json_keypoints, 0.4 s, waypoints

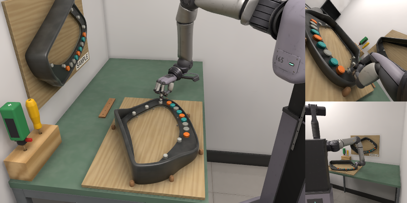R 353 -370 45, 41 26 -87, 82 32 48, 0, tips 18 37 68, 14 41 105, 5 37 62, -8 34 56. Base. Camera 710 541 583, -29 -82 -49, -94 34 -1
{"arm": {"points": [303.4, -401.8, 149.5, 344.8, -373.5, 40.0, 361.1, -367.2, 49.6], "thumb": [17.5, 37.3, 67.7], "index": [14.5, 41.2, 104.9], "middle": [5.0, 36.8, 62.3], "ring": [-8.0, 33.8, 56.0]}, "base": [0.0, 0.0, 0.000]}

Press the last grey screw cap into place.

{"arm": {"points": [302.2, -401.5, 145.7, 342.9, -372.8, 36.0, 359.3, -366.6, 45.5], "thumb": [17.5, 37.0, 67.0], "index": [14.8, 39.4, 103.9], "middle": [5.0, 36.1, 62.4], "ring": [-8.3, 33.1, 55.7]}, "base": [0.1, -0.1, 0.000]}
